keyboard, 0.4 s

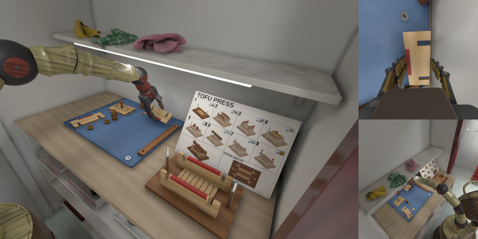R -96 488 859, 26 88 40, 51 -48 71, 69. Base. Camera 554, 3 52 85, 100 -6 0

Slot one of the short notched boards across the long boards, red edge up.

> d25 r85 s67 i14 e10 l1 x9
